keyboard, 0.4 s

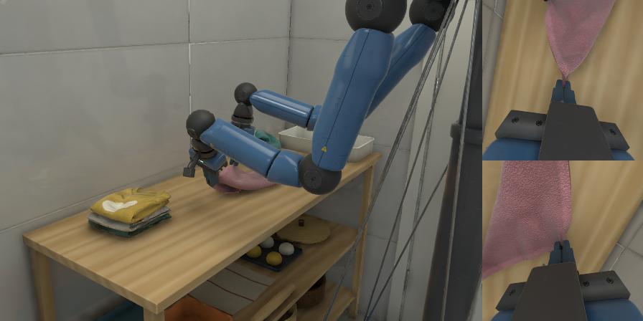R -11 465 1425, -14 99 -2, -98 -14 14, 5. L -72 457 1221, 10 85 52, 79 25 -56, 3. Base. Camera 526, 1 31 95, 100 -2 0

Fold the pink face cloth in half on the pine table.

R> d3 r29 w4 e4 j5 L> a4 r27 w8 k1 q1 j5
